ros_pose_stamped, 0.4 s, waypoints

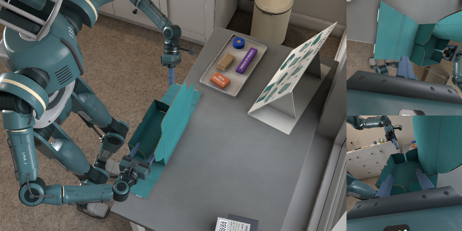R 415 -109 858, 10 98 -16, 99 -10 -1, 62. L 410 234 861, 14 -62 -77, -8 -78 61, 0. Base. Camera 842 -841 2322, -21 52 -83, 95 30 -5
right_pose: {position: {x: 0.4153, y: -0.1085, z: 0.8585}, orientation: {x: -0.569, y: -0.509, z: -0.477, w: 0.436}}
right_gripper: {position: 0.0616}
left_pose: {position: {x: 0.4097, y: 0.2336, z: 0.8608}, orientation: {x: 0.941, y: -0.017, z: 0.078, w: 0.328}}
left_gripper: {position: 0.0000}
base: {forward: 0.0000, left: 0.0000, turn_left: 0.000}

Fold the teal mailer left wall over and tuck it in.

right_pose: {position: {x: 0.4164, y: -0.1041, z: 0.8488}, orientation: {x: -0.574, y: -0.511, z: -0.471, w: 0.434}}
right_gripper: {position: 0.0716}
left_pose: {position: {x: 0.4157, y: 0.3080, z: 0.8049}, orientation: {x: 0.902, y: 0.015, z: 0.147, w: 0.407}}
base: {forward: 0.0001, left: 0.0000, turn_left: 0.000}
